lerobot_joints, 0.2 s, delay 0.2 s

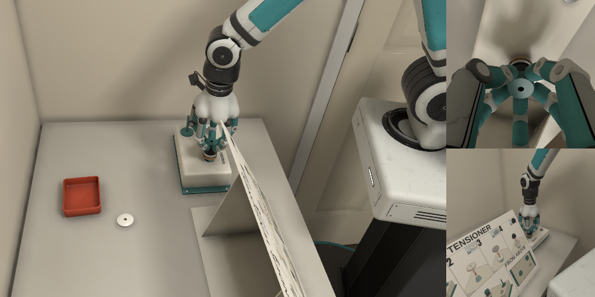R joints 0 21 121 0 38 -166, 501 -2 894, 0 0 -100, -97 24 0, 23, tips 0 -19 147, 20 -6 146, 11 16 147, -12 16 146, -19 -5 146. Torso joints 660. Base. Camera 485 765 1550, -1 -75 -66, -99 -9 12
{"j1.pos": 0.4, "j2.pos": 21.0, "j3.pos": 121.3, "j4.pos": 0.0, "j5.pos": 37.8, "j6.pos": -166.3, "grip.pos": 14, "thumb_x.pos": 0.0, "thumb_y.pos": -18.9, "thumb_z.pos": 146.8, "index_x.pos": 19.5, "index_y.pos": -5.6, "index_z.pos": 146.3, "middle_x.pos": 11.0, "middle_y.pos": 15.9, "middle_z.pos": 146.9, "ring_x.pos": -11.8, "ring_y.pos": 15.6, "ring_z.pos": 146.3, "little_x.pos": -18.5, "little_y.pos": -5.3, "little_z.pos": 145.8, "t1.pos": 659.9, "forward.pos": 0.0, "left.pos": 0.0, "turn_left.pos": 0.0}

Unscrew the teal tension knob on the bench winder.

{"j1.pos": 0.4, "j2.pos": 20.9, "j3.pos": 121.4, "j4.pos": -0.1, "j5.pos": 37.9, "j6.pos": -165.3, "grip.pos": 16, "thumb_x.pos": 0.0, "thumb_y.pos": -21.0, "thumb_z.pos": 146.5, "index_x.pos": 21.0, "index_y.pos": -6.6, "index_z.pos": 146.1, "middle_x.pos": 11.1, "middle_y.pos": 17.0, "middle_z.pos": 147.0, "ring_x.pos": -12.8, "ring_y.pos": 17.1, "ring_z.pos": 146.1, "little_x.pos": -20.9, "little_y.pos": -6.3, "little_z.pos": 145.6, "t1.pos": 659.9, "forward.pos": 0.0, "left.pos": 0.0, "turn_left.pos": 0.0}
